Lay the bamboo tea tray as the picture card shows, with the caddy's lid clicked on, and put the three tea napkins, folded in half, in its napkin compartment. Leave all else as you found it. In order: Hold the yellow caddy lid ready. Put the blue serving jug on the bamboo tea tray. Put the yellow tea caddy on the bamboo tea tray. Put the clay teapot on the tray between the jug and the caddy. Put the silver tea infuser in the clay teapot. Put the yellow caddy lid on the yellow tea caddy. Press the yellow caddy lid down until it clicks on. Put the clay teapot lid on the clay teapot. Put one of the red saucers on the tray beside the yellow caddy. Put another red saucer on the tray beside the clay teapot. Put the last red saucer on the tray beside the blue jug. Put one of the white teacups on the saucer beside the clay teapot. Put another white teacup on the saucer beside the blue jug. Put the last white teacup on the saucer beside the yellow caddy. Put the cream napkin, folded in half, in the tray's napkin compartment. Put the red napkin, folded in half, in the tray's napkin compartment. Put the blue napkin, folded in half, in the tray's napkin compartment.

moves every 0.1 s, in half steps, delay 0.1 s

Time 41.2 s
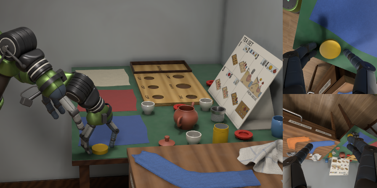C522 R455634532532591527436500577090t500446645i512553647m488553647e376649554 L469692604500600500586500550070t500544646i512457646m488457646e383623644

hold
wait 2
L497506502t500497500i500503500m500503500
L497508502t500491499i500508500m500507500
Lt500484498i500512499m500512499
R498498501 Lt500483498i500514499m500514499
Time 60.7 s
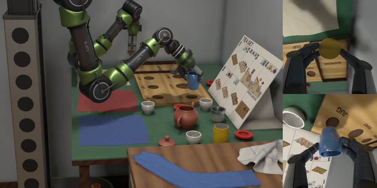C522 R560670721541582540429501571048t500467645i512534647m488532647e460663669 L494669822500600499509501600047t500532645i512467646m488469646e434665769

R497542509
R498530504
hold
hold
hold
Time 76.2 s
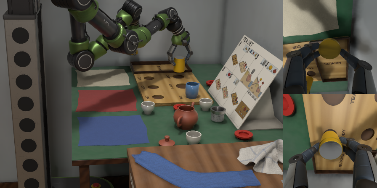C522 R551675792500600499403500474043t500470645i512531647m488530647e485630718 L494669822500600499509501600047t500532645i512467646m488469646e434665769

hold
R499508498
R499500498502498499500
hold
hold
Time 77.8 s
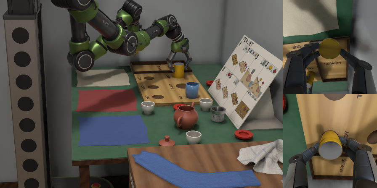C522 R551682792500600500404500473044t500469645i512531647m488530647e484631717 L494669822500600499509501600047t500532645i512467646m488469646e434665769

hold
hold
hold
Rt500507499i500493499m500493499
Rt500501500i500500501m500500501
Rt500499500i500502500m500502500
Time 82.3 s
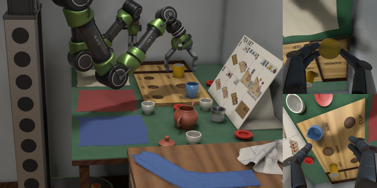C522 R547661727500600501400500509096t500443646i512556647m488556647e475655685 L494669822500600499509501600047t500532645i512467646m488469646e434665769

R496496372500520500500t500497500i500503500m500503500
R497496371499520498500
R498498372497520499500t500497500i500503500m500503500
R498500372498520501500
R498500375498520501500t500498500i500502500m500502500
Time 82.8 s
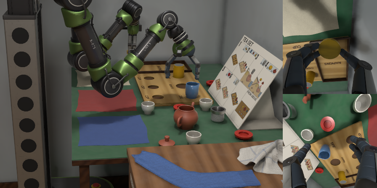C522 R547661702500600501403500523104t500439646i512560647m488560647e471659674 L494669822500600499509501600047t500532645i512467646m488469646e434665769

R498504375498520501500
R499510377499518498500t500498500i500502500m500502500
R499518377499518498500
R501526376500518500500
R501530380498518501500
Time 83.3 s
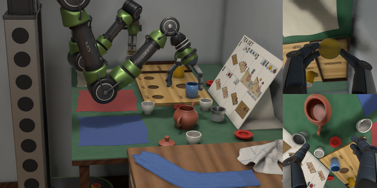C522 R547663677500600501407500536109t500436646i512562647m488562647e467662665 L494669822500600499509501600047t500532645i512467646m488469646e434665769

R500532386498516501500
R501528409497512499500
R500520433499510498500
R498510461
hold
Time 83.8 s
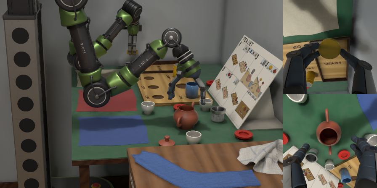C522 R547668658500600500410500544109t500436646i512562647m488562647e462663659 L494669822500600499509501600047t500532645i512467646m488469646e434665769

R498500494
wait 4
R498500501
hold
hold
R498510501
R498522501
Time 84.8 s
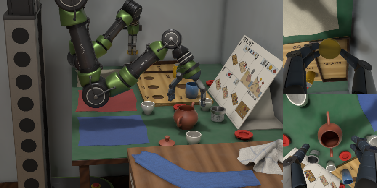C522 R547669657500600500411500545109t500436646i512562647m488562647e461663659 L494669822500600499509501600047t500532645i512467646m488469646e434665769

R498542501
R498558501
R497566499500498500500
R497564499
R497556499t500505501i500497501m500497501
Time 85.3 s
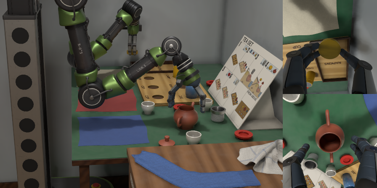C522 R548677657500600500411500545109t500436646i512562647m488562647e457664659 L494669822500600499509501600047t500532645i512467646m488469646e434665769

R499546498500500500500t500502500i500499500m500499500
R499532498t500504501i500497501m500497501
R499520498t500509501i500492501m500493501
R498510501t500501500i500499500m500500499
Rt500505500i500496500m500497500
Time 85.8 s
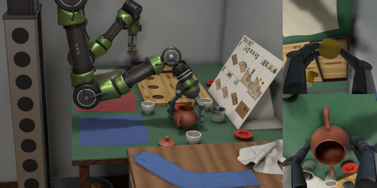C522 R547686657500600500410500545100t500441647i512559648m488559648e453665658 L494669822500600499509501600047t500532645i512467646m488469646e434665769

Rt500494499i500504499m500504499
Ri500504499
hold
R499498498
hold
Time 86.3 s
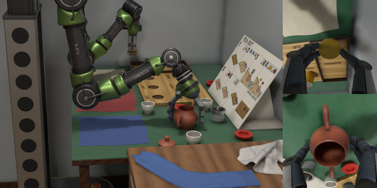C522 R547687657500600500410500545105t500438646i512561647m488560647e453665658 L494669822500600499509501600047t500532645i512467646m488469646e434665769

hold
R499498498
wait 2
Rt500504500i500495500m500496500
hold
Ri500495500m500496500
Rt500504500i500495500m500496500
Rt500504500i500495500m500496500
Rt500504500i500495500m500496500
Rt500504500i500499500m500496500
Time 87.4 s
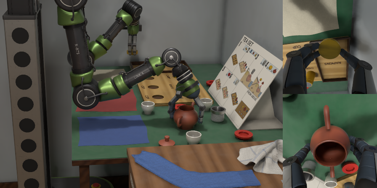C522 R548687657500600500410500545092t500445646i512554647m488554647e453665658 L494669822500600499509501600047t500532645i512467646m488469646e434665769

Rt500504500i500501500m500496500
Rt500499500m500495500
Rt500504500i500495500m500497500
Rt500514500i500488500m500490500
Rt500523499i500482500m500484500
Rt500524499i500481500m500482500
Rt500524498i500479499m500480499
Rt500524498
Rm500480499
Ri500478499
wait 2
R499492498
R499484498
R499468498
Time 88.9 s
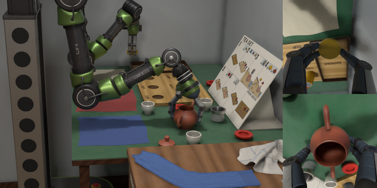C522 R548687657500600500410500545085t500449645i512552646m488551647e453665658 L494669822500600499509501600047t500532645i512467646m488469646e434665769

R498454501
R499438513500498500500
R497428528500494500500
R496420553500490500500
R495418573500486500500
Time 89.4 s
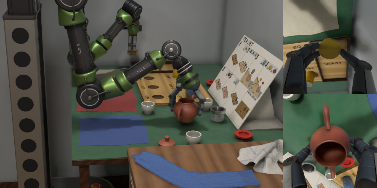C522 R548678658500600500410500544085t500449645i512552646m488551647e457664659 L494669822500600499509501600047t500532645i512467646m488469646e434665769

R494426590500484500500
R495438599500482500500
R497454602500482500500
R496468605501482502500
R497478606501482502500
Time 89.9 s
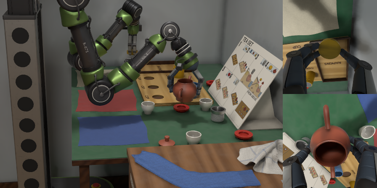C522 R547664675500600499406500534085t500449645i512552646m488551647e465662664 L494669822500600499509501600047t500532645i512467646m488469646e434665769

R500482610501480502500
R501486616502478499500
R503486619502478499500
R503490622502478499500
R504490621500478500500
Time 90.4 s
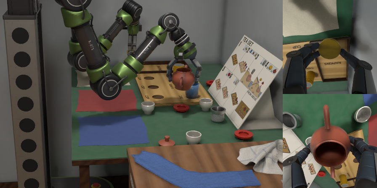C522 R547661697500600500402500521085t500449645i512552646m488551647e470660671 L494669822500600499509501600047t500532645i512467646m488469646e434665769

R504492621500478500500
R507492617502480499500
R508496619503480501500
R509500618503480501500
R513504623503478501500
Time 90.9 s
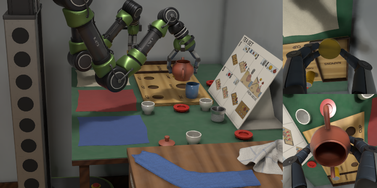C522 R549660721500600499400500506085t500450645i512552646m488551647e475656682 L494669822500600499509501600047t500532645i512467646m488469646e434665769

R515508626502478499500
R517512622502480499500
R517516615502482499500
R516520599502484499500
R513524580502488499500
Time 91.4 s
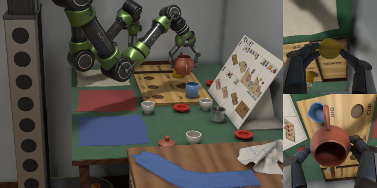C522 R552662746499600499400499492085t500450645i512552646m488551647e480649693 L494669822500600499509501600047t500532645i512467646m488469646e434665769

R509528554502492499500
R505534533
R502542518
R502548511
R502556506
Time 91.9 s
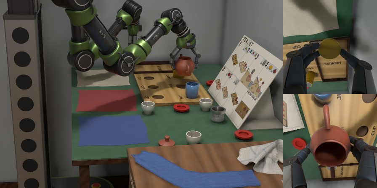C522 R554669758500600500401500486085t500450645i512552646m488551647e481646698 L494669822500600499509501600047t500532645i512467646m488469646e434665769

R499558503
R498552501
R497538499
R499520498
R499508498
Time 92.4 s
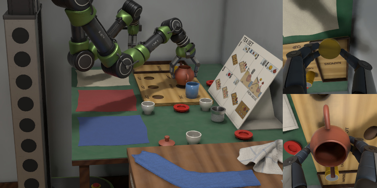C522 R554680759500600500401500486085t500450645i512552646m488551647e480648697 L494669822500600499509501600047t500532645i512467646m488469646e434665769

hold
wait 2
R499498498
R498500497
R498504497
R498508497
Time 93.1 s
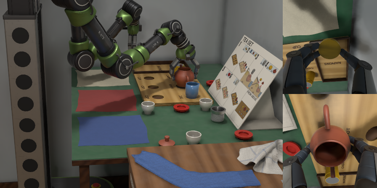C522 R555681759500600500401500486085t500450645i512552646m488551647e479648696 L494669822500600499509501600047t500532645i512467646m488469646e434665769

R498510497
R498510497
R498510497
R499510498
R499508498
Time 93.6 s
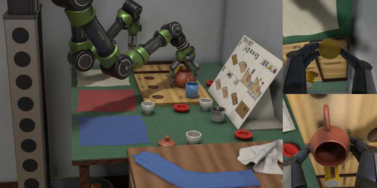C522 R554683759500600500401500486085t500450645i512552646m488551647e479649696 L494669822500600499509501600047t500532645i512467646m488469646e434665769

R499506498
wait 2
Rt500518499i500484500m500485500
Rt500506500i500495500m500495500
Rt500499500i500501500m500501500
Rt500498500i500502500m500502500
Rt500497500i500503500m500503500
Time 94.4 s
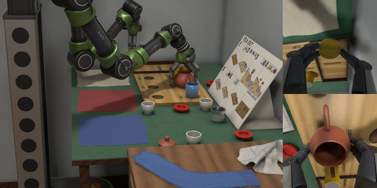C522 R555685759500600500401500486088t500448645i512553646m488552646e479649696 L494669822500600499509501600047t500532645i512467646m488469646e434665769

Rt500497500i500504500m500504500
Rt500490500i500508500m500509500
Rt500492500i500506500m500507500
Ri500503500m500504500
hold
hold
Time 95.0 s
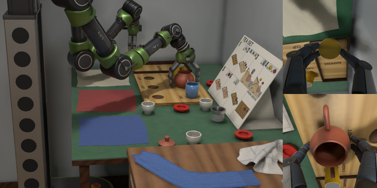C522 R555685759500600500401500486106t500438645i512561646m488561647e479649696 L494669822500600499509501600047t500532645i512467646m488469646e434665769

hold
R499488498
R499474498
R499448498
R498430497
R498424494
R500426486500502500500t500502500i500499500m500499500
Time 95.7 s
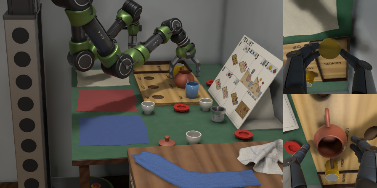C522 R555677759500600500401500486106t500438645i512561646m488561647e480648697 L494669822500600499509501600047t500532645i512467646m488469646e434665769

R507436455500510500500t500505501i500496501m500497501
R513444420500520500500t500503500i500497500m500497500
R518456388500528500500t500507501i500494501m500495501
R522466372498534501500t500502500i500498500m500498500
R524478368498538501500t500504500i500497500m500498500
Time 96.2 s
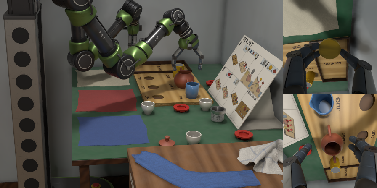C522 R557666747500600501400500497096t500444646i512556647m488557647e482648695 L494669822500600499509501600047t500532645i512467646m488469646e434665769

R525488369498540501500t500510500i500493500m500493500
R527496376500542500500t500501500i500500499m500501500
R529500379500544500500t500507500i500494500m500494500
R530502381500548500500t500498500i500499500m500498500
R534502383498550501500t500500499i500497500m500498499
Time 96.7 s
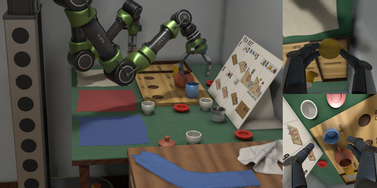C522 R562664722500600501403500525084t500450646i512551647m488552647e483651685 L494669822500600499509501600047t500532645i512467646m488469646e434665769

R534504383498550501500t500501500i500498500
R535506385497550499500t500507500i500495500m500497500
R535508385497550499500t500502500i500498500m500498500
R537508383499548498500t500508499i500493500m500492500
R537512383500546500500t500499500i500499500m500497500
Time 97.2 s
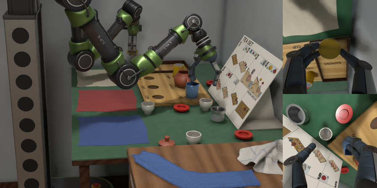C522 R570665699500600500417500556078t500453646i512547647m488550647e486652678 L494669822500600499509501600047t500532645i512467646m488469646e434665769

R538518385500542500500t500503500i500497500m500497500
R539526387500540500500t500498500i500501500
R539532394499536498500
R532530413499530498500t500498500
R522524438497520499500
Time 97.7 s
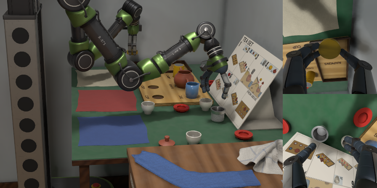C522 R578670677500600501436499577074t500454645i512545647m488546647e490651671 L494669822500600499509501600047t500532645i512467646m488469646e434665769

R512514464498512501500
hold
hold
R499500498
hold
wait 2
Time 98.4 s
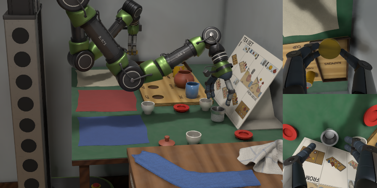C522 R580673671499600500442500582075t500454645i512545647m488546647e492650668 L494669822500600499509501600047t500532645i512467646m488469646e434665769

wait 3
R497508499
R497518499501500497500
R497534499
R496546498t500501500i500499500
R496550498m500499500
R497546499
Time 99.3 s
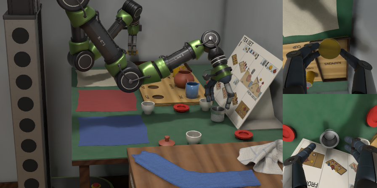C522 R580677671500600500442500582075t500454645i512545647m488546647e490651668 L494669822500600499509501600047t500532645i512467646m488469646e434665769

R499534498
R497522499
hold
hold
hold
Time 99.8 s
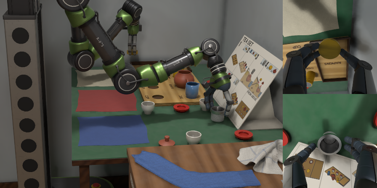C522 R580684670500600500442500582073t500454645i512545647m488545647e488652667 L494669822500600499509501600047t500532645i512467646m488469646e434665769

hold
Rt500505500i500495500m500495500
hold
Rt500505500i500495500m500495500
Rt500505500i500495500m500495500
Rt500505500i500495500m500495500
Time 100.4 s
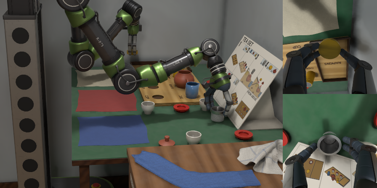C522 R580684670500600500442500582063t500459646i512540647m488540647e488652667 L494669822500600499509501600047t500532645i512467646m488469646e434665769

Rt500505500i500495500m500495500
Rt500505500i500495500m500495500
Rt500505500i500495500m500495500
Rt500499500i500500499m500495500
Rt500505499i500496499m500497499
Rt500510498i500493499m500494499
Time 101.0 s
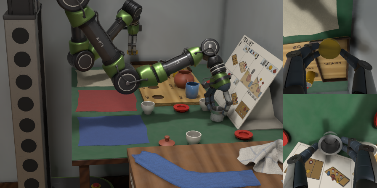C522 R580684671500600500442500582054t500463646i512535646m488534647e488652667 L494669822500600499509501600047t500532645i512467646m488469646e434665769

Rt500516496i500490498m500491498
Rt500514497
Ri500488498m500489498
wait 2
R500492500
R500482500
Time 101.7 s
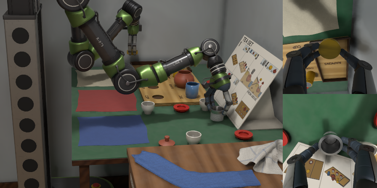C522 R580684670500600500442500582051t500466645i512535646m488534646e488652667 L494669822500600499509501600047t500532645i512467646m488469646e434665769

R500462500
R496444505500498500500
R490422521500492500500
R482408545500486500500
R473406570500478500500
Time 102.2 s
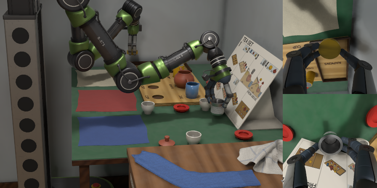C522 R579675672501600500441500580051t500466645i512535646m488534646e490651668 L494669822500600499509501600047t500532645i512467646m488469646e434665769

R468412590500472500500
R463432600500466500500
R463452605500464500500
R462468610501462502500
R462474615501460502500
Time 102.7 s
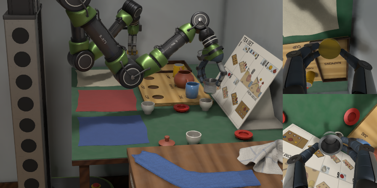C522 R573660690501600500425501567051t500466645i512535646m488534646e491650675 L494669822500600499509501600047t500532645i512467646m488469646e434665769

R461478620501458502500
R461482623500458500500
R460486626500458500500
R462490625502458499500
R464492621502458499500
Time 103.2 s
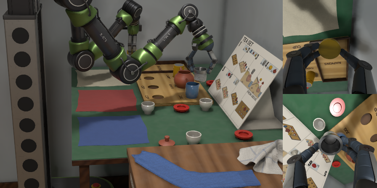C522 R566657715500600500410501543051t500466645i512535646m488534646e488649684 L494669822500600499509501600047t500532645i512467646m488469646e434665769

R464496618503460501500
R466498617501462502500
R466500620501462502500
R466502617500464500500
R470502612502464499500
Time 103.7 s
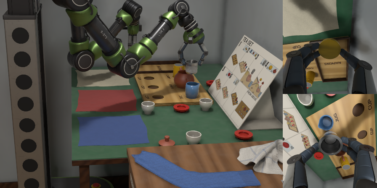C522 R559657739500600500401500517051t500466645i512535646m488534646e486646693 L494669822500600499509501600047t500532645i512467646m488469646e434665769

R475504597502472499500
R480508580502478499500
R486514559
R490520540
R495522522
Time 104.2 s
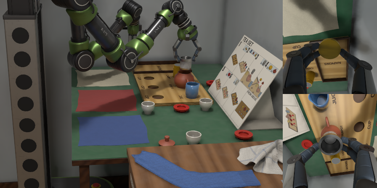C522 R555658757500600500400500500051t500466645i512535646m488534646e484643701 L494669822500600499509501600047t500532645i512467646m488469646e434665769

R497518509
hold
hold
hold
R499500498 Lt500487498i500515496m500511497
